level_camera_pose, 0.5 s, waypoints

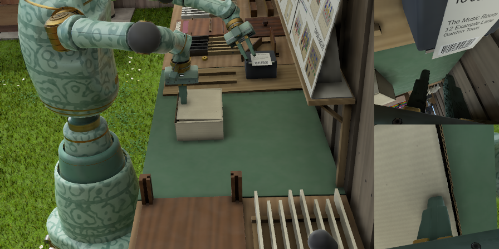R -71 868 1621, 0 100 0, -100 0 3, 0. L 184 835 1893, 33 62 -72, 86 -50 -4, 22. Base. Camera 1759, -3 51 86, 100 7 0
R482717655500600500400500503000 L546709723533562428586450496022 B500500500

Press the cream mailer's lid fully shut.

R482712655500600500400500503000
